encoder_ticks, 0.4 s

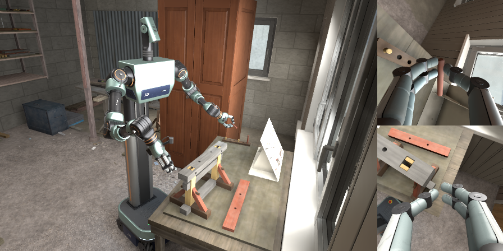R joints 36 27 82 49 -96 48, 643 -332 316, 39 37 -84, 71 -71 2, 4, tips 0 -11 145, 12 9 146, -12 10 147. L joints -28 45 117 -16 -86 -94, 350 562 174, 25 77 -59, 35 49 80, 6, tips 0 13 145, 12 -11 147, -12 -10 147. Torso joints 825. Base. Camera 1316 -941 915, -63 66 -40, 72 70 3
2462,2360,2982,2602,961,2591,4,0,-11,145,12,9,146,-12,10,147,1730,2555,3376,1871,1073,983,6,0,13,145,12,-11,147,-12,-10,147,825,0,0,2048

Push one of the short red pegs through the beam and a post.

2462,2361,2983,2602,961,2591,4,0,-11,145,12,10,147,-12,10,147,1796,2497,3387,1993,1027,1033,0,0,2,141,12,-3,144,-12,0,143,825,0,0,2048
